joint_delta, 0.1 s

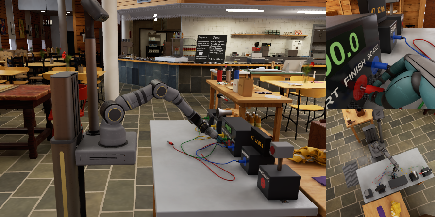R joints -20 60 8 73 96 -59 8, 657 98 49, 77 -1 -64, -1 -100 0, 2, tips 11 29 104, 15 50 106, 6 38 53. Torso joints 525. Base. Camera 208 -1354 588, 7 97 -23, 100 -7 2

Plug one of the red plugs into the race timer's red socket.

R500499499503497502503502t500498500i499501500m500500501 B500500500
